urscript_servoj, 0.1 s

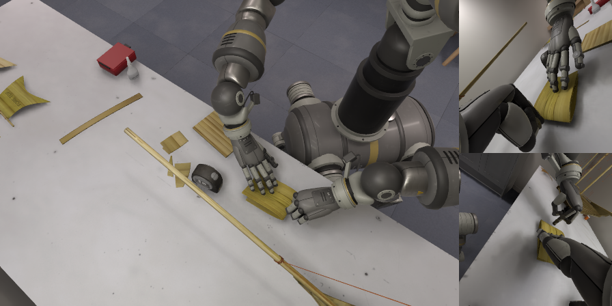R joints 65 -7 -85 56 84 -58 -63, 464 213 754, 2 -4 -100, -45 89 -5, 27, tips 47 87 62, 23 122 79, 4 131 79, -15 122 80, -33 103 71. L joints -31 34 13 122 19 -28 19, 390 353 776, 28 0 -96, -96 -2 -28, 0, tips 18 -36 68, 15 -37 103, 5 -36 62, -8 -33 55, -18 -32 50. Torso joints 236. Camera 578 566 1466, -8 -48 -87, -99 14 1
servoj([1.1328, -0.1308, -1.4856, 0.9828, 1.4715, -1.0170, -1.0977]) # right
rq_move(168) # right
set_thumb([0.047, 0.087, 0.062]) # right
set_index([0.023, 0.122, 0.079]) # right
set_middle([0.004, 0.131, 0.079]) # right
set_ring([-0.015, 0.122, 0.080]) # right
set_little([-0.033, 0.103, 0.071]) # right
servoj([-0.5353, 0.5963, 0.2286, 2.1225, 0.3373, -0.4909, 0.3329]) # left
rq_move(255) # left
set_thumb([0.018, -0.036, 0.068]) # left
set_index([0.015, -0.037, 0.103]) # left
set_middle([0.005, -0.036, 0.062]) # left
set_ring([-0.008, -0.033, 0.055]) # left
set_little([-0.018, -0.032, 0.050]) # left
set_torso([0.236])

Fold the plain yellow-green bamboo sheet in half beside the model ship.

servoj([1.1339, -0.1336, -1.4911, 0.9785, 1.4663, -1.0200, -1.0928]) # right
rq_move(172) # right
set_index([0.022, 0.122, 0.080]) # right
set_middle([0.003, 0.130, 0.082]) # right
set_ring([-0.014, 0.121, 0.082]) # right
servoj([-0.5111, 0.5790, 0.1983, 2.0746, 0.3206, -0.4598, 0.3203]) # left
set_thumb([0.018, -0.038, 0.068]) # left
set_index([0.015, -0.038, 0.104]) # left
